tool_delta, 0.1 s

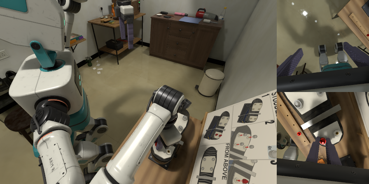R 74 491 212, 0 100 0, 38 1 -92, 18. L -64 273 677, 0 100 0, 36 0 -93, 128. Base. Camera 660, 0 70 72, 100 0 0

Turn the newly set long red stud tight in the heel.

R500500500500500509492
